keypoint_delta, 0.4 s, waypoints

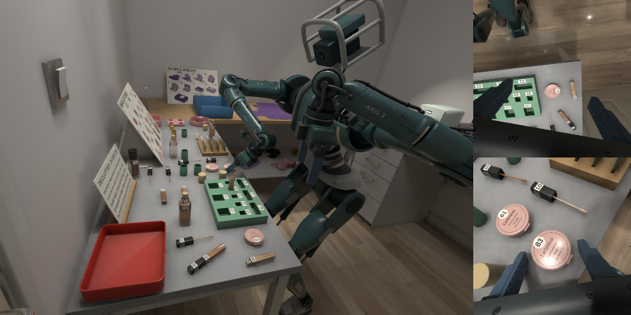R 34 488 917, -56 77 31, 48 0 88, 72. L 207 268 539, 0 100 0, -5 0 -100, 110. Base. Camera 1305, 5 43 90, 99 -11 0

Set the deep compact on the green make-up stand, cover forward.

R499500500512500520489500478 L500500500500500500500500500 B500500500
